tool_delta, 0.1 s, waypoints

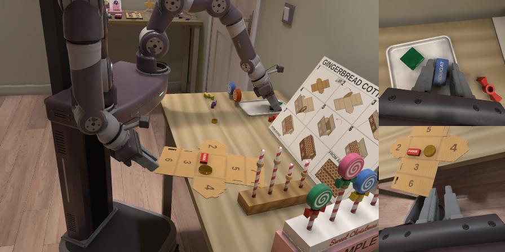R -68 552 778, 62 73 28, 26 14 -95, 16. L 403 610 1317, 61 79 -5, -10 1 -100, 32. Base. Camera 633, 3 48 87, 100 -6 0

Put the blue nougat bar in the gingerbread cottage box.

R499500500 L500500500500500501496 B500500500
